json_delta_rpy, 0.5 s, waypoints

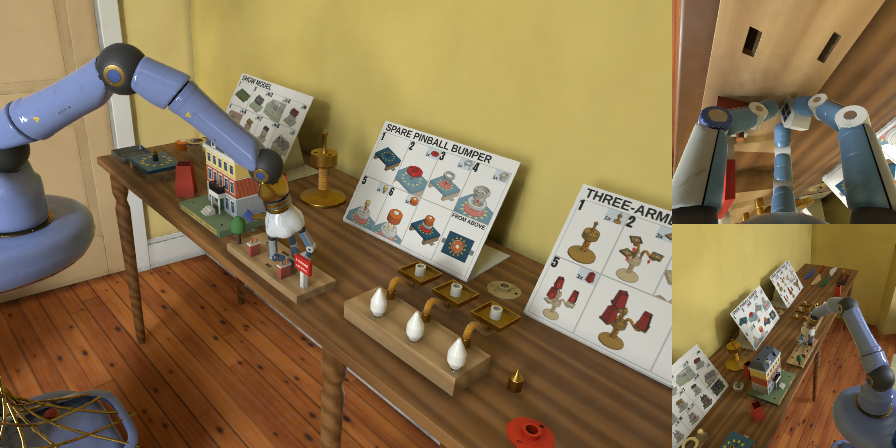R 584 -368 46, 30 -1 -95, 95 -3 30, 20, tips 0 -15 145, 17 8 146, -17 8 146. Base. Camera -68 -1307 701, 57 69 -44, 79 -62 4

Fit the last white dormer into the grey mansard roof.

{"arm": {"position": {"x": -0.1, "y": 0.0, "z": 16.6}, "grip": 0.03, "thumb": {"thumb_x": 0.0, "thumb_y": 0.4, "thumb_z": -0.2}, "index": {"index_x": -4.3, "index_y": -1.1, "index_z": -1.5}, "middle": {"middle_x": 4.2, "middle_y": -1.0, "middle_z": -1.4}}}
